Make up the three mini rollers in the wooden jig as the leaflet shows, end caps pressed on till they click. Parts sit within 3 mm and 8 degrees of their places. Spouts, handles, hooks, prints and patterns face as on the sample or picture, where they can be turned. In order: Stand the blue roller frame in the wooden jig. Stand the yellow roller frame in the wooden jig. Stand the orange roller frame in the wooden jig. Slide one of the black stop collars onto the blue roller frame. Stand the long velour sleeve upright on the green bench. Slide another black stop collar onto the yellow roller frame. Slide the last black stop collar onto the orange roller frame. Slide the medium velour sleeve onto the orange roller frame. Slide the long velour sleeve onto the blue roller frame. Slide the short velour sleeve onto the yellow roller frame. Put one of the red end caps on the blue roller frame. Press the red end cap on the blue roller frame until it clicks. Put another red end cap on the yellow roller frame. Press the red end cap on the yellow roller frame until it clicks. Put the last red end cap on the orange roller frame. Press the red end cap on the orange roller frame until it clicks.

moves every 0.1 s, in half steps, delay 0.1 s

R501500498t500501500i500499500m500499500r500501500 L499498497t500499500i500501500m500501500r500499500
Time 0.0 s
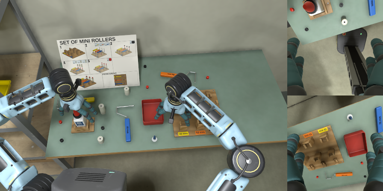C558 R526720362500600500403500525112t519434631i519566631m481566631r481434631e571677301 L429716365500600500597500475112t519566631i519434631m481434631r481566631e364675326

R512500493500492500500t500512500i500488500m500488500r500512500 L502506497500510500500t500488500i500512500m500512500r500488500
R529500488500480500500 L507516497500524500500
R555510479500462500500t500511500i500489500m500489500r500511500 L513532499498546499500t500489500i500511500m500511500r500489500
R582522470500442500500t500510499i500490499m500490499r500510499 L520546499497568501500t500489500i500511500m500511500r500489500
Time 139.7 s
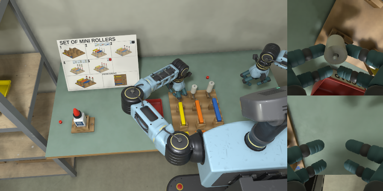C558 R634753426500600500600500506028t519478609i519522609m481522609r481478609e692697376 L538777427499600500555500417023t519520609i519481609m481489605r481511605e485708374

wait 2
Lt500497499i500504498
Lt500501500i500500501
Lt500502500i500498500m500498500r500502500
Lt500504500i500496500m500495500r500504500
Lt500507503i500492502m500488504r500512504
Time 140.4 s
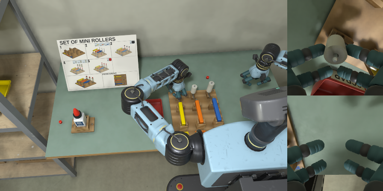C558 R634753426500600500600500506028t519478609i519522609m481522609r481478609e692697376 L538777427499600500555500417026t519521609i519479609m481488605r481511605e485708374

Lt500507504i500492503m500488505r500513505
Lt500504502i500496502m500489505r500511505
Lr500507504
Lt500499499m500496502r500504502
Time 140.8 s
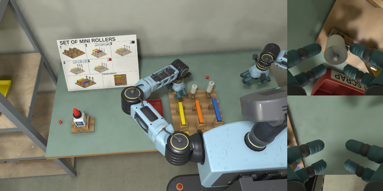C558 R634753426500600500600500507028t519478609i519522609m481522609r481478609e692697376 L538777427499600500555500417039t519528612i519473611m481476610r481524609e485708374

hold
L499486497
L498466492502498501500
L486448478502482501500
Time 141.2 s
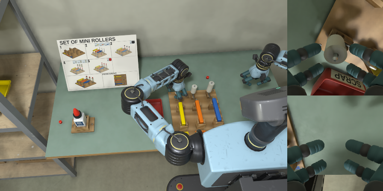C558 R634753426500600500600500506028t519478609i519522609m481522609r481478609e692697376 L538774427499600501556501417038t519527611i519473611m481474611r481526611e485708373

L463442454500458500500
L429454458501434498500
L395476488499420497500
L378504529498412499500
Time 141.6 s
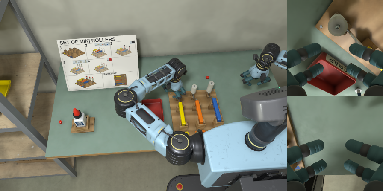C558 R634753426500600500600500506028t519478609i519522609m481522609r481478609e692698376 L527768422500600501581501441038t519527611i519473611m481474611r481526611e476705366

L373532562498412499500e489504488
L383554579500414500500e509514508
L392564584500418500500
L411560576502430501500
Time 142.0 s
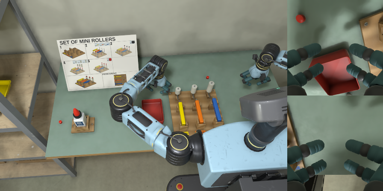C558 R634753426500600500600500506028t519478609i519522609m481522609r481478609e692697376 L510774433501600500598499480038t519527611i519473611m481474611r481526611e476707365

L433552558502446501500
L457534539503464502500
L477520521
hold
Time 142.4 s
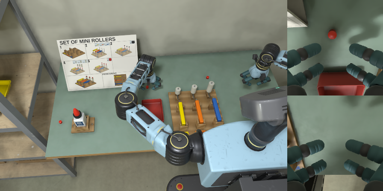C558 R634753426500600500600500507028t519478609i519522609m481522609r481478609e692697376 L500782442500600500600500506038t519527611i519473611m481474611r481526611e480710369

hold
L501500498
L501498498500500500500
hold
L501498498
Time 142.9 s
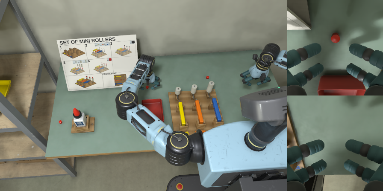C558 R634753426500600500600500506028t519478609i519522609m481522609r481478609e692697376 L500782442500600500600500506038t519527611i519473611m481474611r481526611e480710369

L501502498t500497498i500503498m500503498r500497498
L501514498
L501528498t500497498r500497499
L501542498t500497499i500503498m500504499r500496499
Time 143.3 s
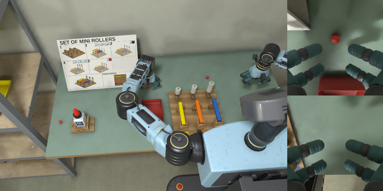C558 R634753426500600500600500506028t519478609i519522609m481522609r481478609e692697376 L500784442500600500600500506033t519524609i519475610m481476609r481524609e481711369

L499546497t500497500i500503499r500497500
L499542497t500499499i500502499m500503499r500497499
L499530497t500497498i500505497m500505497r500495497
L499516497t500499500i500502500m500501500r500499500
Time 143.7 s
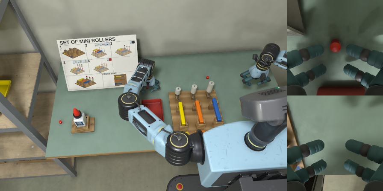C558 R634753426500600500600500506028t519478609i519522609m481522609r481478609e692697376 L500791442500600500600500506026t519521608i519479608m481480608r481520608e482714370

Lr500501501
L501502498
Lm500499501
hold
hold
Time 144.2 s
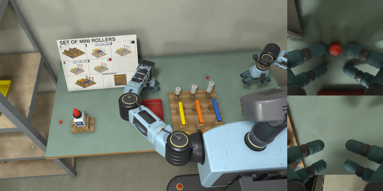C558 R634753426500600500600500506028t519478609i519522609m481522609r481478609e692697376 L500792442500600500600500506025t519521609i519479609m481480609r481521609e482715370

hold
Lt500495500i500505500m500505500r500495500
hold
Lt500495500
Lt500495500i500505500m500505500r500495500
Lt500495500i500505500m500505500r500495500
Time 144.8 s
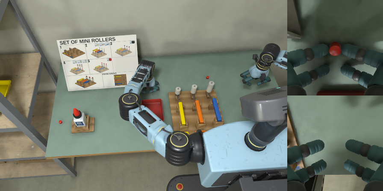C558 R634753426500600500600500506028t519478609i519522609m481522609r481478609e692697376 L501792442500600500600500506015t519515609i519484609m481485609r481516609e482715370

hold
Lt500500499i500502499m500501499r500499499
Lt500499498i500504497m500502498r500498498
L499496497t500497496i500506495m500503496r500497496
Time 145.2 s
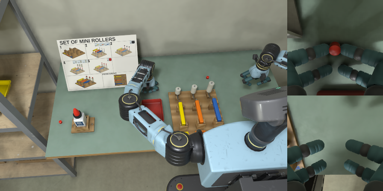C558 R634753426500600500600500506028t519478609i519522609m481522609r481478609e692697376 L500792442500600500600500506013t519514609i519486609m481488608r481512608e482715370

R502498501 L502476497t500496497m500503497r500497497
R505496503 L508452496500502500500t500495498i500506497m500503498r500496498
L536428493500510500500e493468500
L568414488500520500500r500499500e498464506
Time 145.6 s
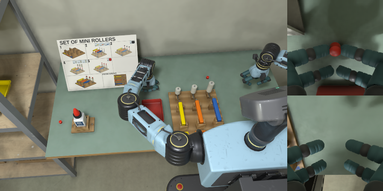C558 R635753427500600500600500506028t519478609i519522609m481522609r481478609e692697376 L502786442500600501600500505011t519513608i519486608m481491605r481508605e481712369

L599408481500530500500e507464514
L620410479499536502500e521468523
L631416476497538501500e532470531
L638424476498538499500e542470538
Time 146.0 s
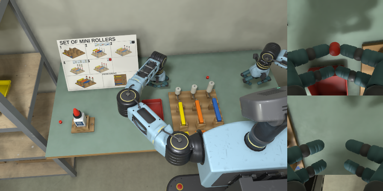C558 R635753427500600500600500506028t519478609i519522609m481522609r481478609e692697376 L522770438500600500599501484011t519513608i519486609m481492605r481508605e483706372

L641430476498540499500
L643436472498540499500
L645440473500540500500
L647446473500540500500
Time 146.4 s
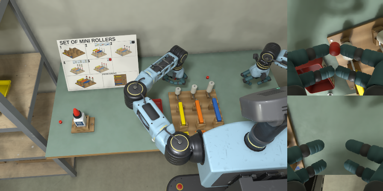C558 R635753427500600500600500506028t519478609i519522609m481522609r481478609e692698376 L542761435500600500594500465011t519513608i519486609m481492605r481508605e491702378

L649454474500540500500
L650460472499538497500e598480541
L645470473499538497500
L636480475499534497500
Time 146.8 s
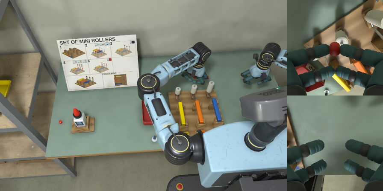C558 R635753427500600500600500506028t519478609i519522609m481522609r481478609e692698376 L567754431500600500584500446011t519513608i519486609m481492605r481508605e506699385

L610488479501528498500
L582494485501520498500t500497498i500507495
L547496490501512498500
L522498493
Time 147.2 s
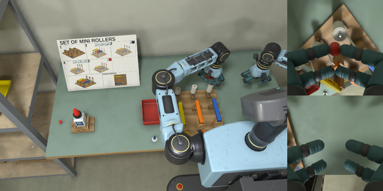C558 R635753427500600500600500506028t519478609i519522609m481522609r481478609e692698376 L583753429500600500576500434011t519513609i519486608m481492605r481508605e518699387

hold
hold
hold
hold
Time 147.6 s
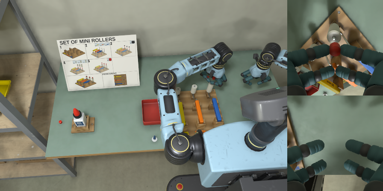C558 R635753427500600500600500506028t519478609i519522609m481522609r481478609e692698376 L583753429500600500575500434011t519513609i519486608m481492605r481508605e518699387

hold
hold
R497498498
R495498497
hold
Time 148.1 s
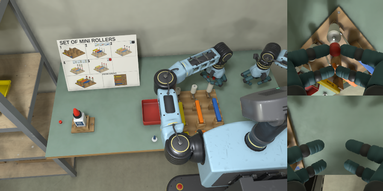C558 R635753427500600500600500506028t519478609i519522609m481522609r481478609e692698376 L583753429500600500575500434011t519513609i519486608m481492605r481508605e518699387

Li500506497
hold
hold
L497516498497500498500
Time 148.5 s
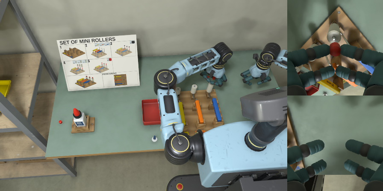C558 R635753427500600500600500506028t519478609i519522609m481522609r481478609e692698376 L583753429500600500575500434011t519513609i519486608m481492605r481508605e518699387

L497530498496500495500
L497538498494500494500
L497534498
L498526499
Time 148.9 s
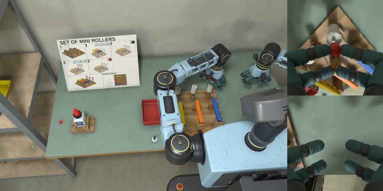C558 R635753427500600500600500506028t519478609i519522609m481522609r481478609e692698376 L583757429503600498575497434011t519513609i519486608m481492605r481508605e518702387

L498522499
L499520497
L498518496
L497512498
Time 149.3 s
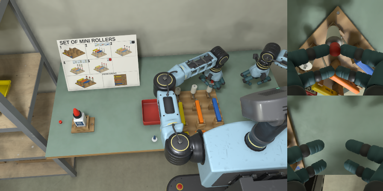C558 R635753427500600500600500506028t519478609i519522609m481522609r481478609e692698376 L583761429503600497575496434011t519513609i519486608m481492605r481508605e518704387

L497506498
hold
hold
hold
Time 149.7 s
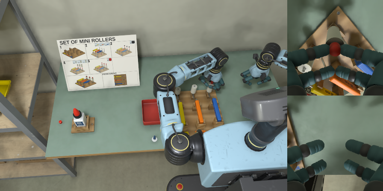C558 R635753427500600500600500506028t519478609i519522609m481522609r481478609e692698376 L583762429503600497575496434011t519513609i519486608m481492605r481508605e518705387

Lt500498499i500503498
Lt500499500i500499500
Lt500502500i500498500m500498500r500502500
Lt500504500i500496500m500495500r500505500
L498498499t500511500i500490501m500487502r500513502
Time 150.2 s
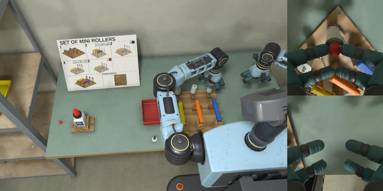C558 R635753427500600500600500506028t519478609i519522609m481522609r481478609e692698376 L583762429503600497575496434015t519515609i519484609m481490605r481510605e518705387

Lt500513501i500488502m500486504r500514504
Lt500509501i500492501m500488504r500512504
Lt500503501i500496501m500492503r500508503
L498498496
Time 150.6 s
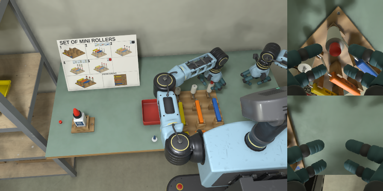C558 R635753427500600500600500506028t519478609i519522609m481522609r481478609e692698376 L583762429503600497575496434035t519526610i519474610m481476609r481524609e518705387

Lm500497501
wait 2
L502510504
L509526511502502504500
L515546517504502505500
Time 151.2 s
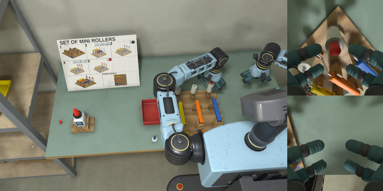C558 R635753427500600500600500506028t519478609i519522609m481522609r481478609e692698376 L584764430503600497575496434036t519526610i519474610m481475610r481525610e519705387

L516562515506500506500
L511566512505500503500e532524499
L504562505
L499550502
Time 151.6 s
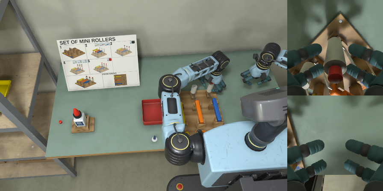C558 R635753427500600500600500506028t519478609i519522609m481522609r481478609e692697376 L586773432500600499575499434036t519526610i519474610m481475610r481525610e524709387

L498540499
L499532497
L499530497
L498532496
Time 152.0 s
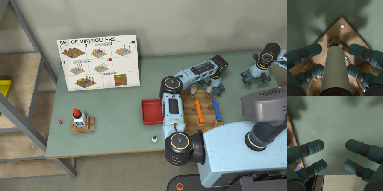C558 R635752426500600500600500506028t519478609i519522609m481522609r481478609e692697376 L586778432500600500575500434036t519526610i519474610m481475610r481525610e525711387

hold
hold
hold
R499484502 L497506498t500496499i500504499m500504499r500496499
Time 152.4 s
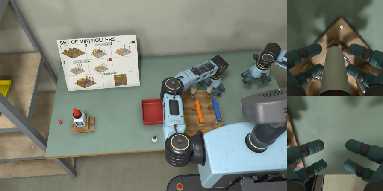C558 R635752426500600500600500507028t519478609i519522609m481522609r481478609e692697376 L586778432501600500575500434036t519526610i519474610m481475610r481525610e526711387

R499468502 L497480498
R499456502 L497444498
R498456499 L493408496t500499499i500501499m500501499r500499499e481450504
R499466494 L469392485502502501500t500497499i500504498m500503499r500497499e460444502
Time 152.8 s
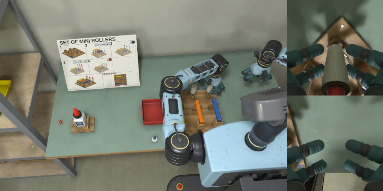C558 R635747427500600500600500506028t519478609i519522609m481522609r481478609e692696376 L586772433500600500575500434028t519522609i519477609m481478609r481522609e524708388

L436406474502506501500t500499500i500501500m500501500r500499500e428454496
L397442463500508500500i500501500e391470483
R497500498 L367480458498512499500
L351504454497512501500
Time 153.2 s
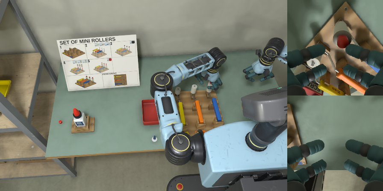C558 R635745427500600500600500506028t519478609i519522609m481522609r481478609e692695376 L573760428500600501572501431026t519521609i519479609m481479609r481521609e508702386

L344516449497514501500
L346520446499514502500
L347520444499514502500
L346520446499514502500e388500412
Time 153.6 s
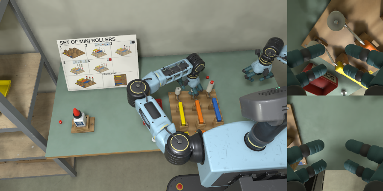C558 R635745427500600500600500506028t519478609i519522609m481522609r481478609e692695376 L545763419500600501566501425026t519521609i519479609m481479609r481521609e486703375

L345520448497512501500
L345522448497512501500
L346520446497512501500
L352520448499514502500
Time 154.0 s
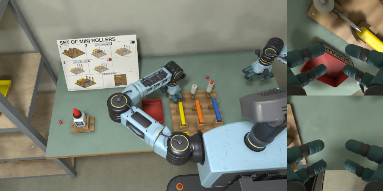C558 R635745427500600500600500507028t519478609i519522609m481522609r481478609e692695376 L521767412501600501560500420026t519521609i519479609m481479609r481521609e470704358

L362518452499514502500
L387516461
L416510471499508502500
L452506482
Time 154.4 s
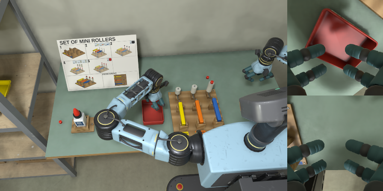C558 R634745426500600500600500506028t519478609i519522609m481522609r481478609e692695376 L504769406501600501556500417026t519521609i519479609m481479609r481521609e462704342

R501500498 L478502490
L493500496499500502500
hold
hold
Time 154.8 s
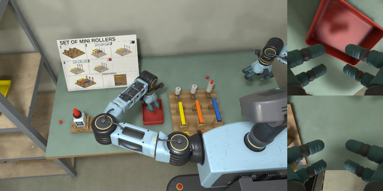C558 R634745427500600500600500506028t519478609i519522609m481522609r481478609e692695376 L501769405500600500555500417026t519521609i519479609m481479609r481521609e461704340

hold
hold
hold
R504500498
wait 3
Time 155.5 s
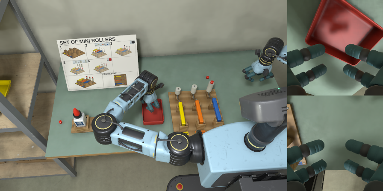C558 R635745427500600500600500506028t519478609i519522609m481522609r481478609e692695376 L501769405500600500555500417026t519521609i519479609m481479609r481521609e461704340

hold
B501504500
B505514500
B511528500
L493504500 B516541500
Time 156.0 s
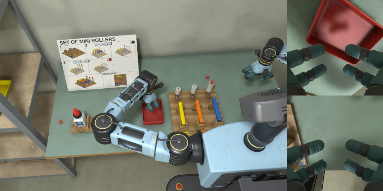C558 R631745428499600500600501506028t519478609i519522609m481522609r481478609e686696378 L497769406499600500555501417026t519521609i519479609m481479609r481521609e455704342

B519550501
B520554501
B520553500
B518547500
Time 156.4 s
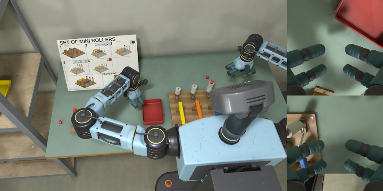C558 R608745435500600500600500507028t519478609i519522609m481522609r481478609e664696385 L475770413500600500555500417026t519521609i519479609m481479609r481521609e433704349

B514537500
B509524500
hold
hold
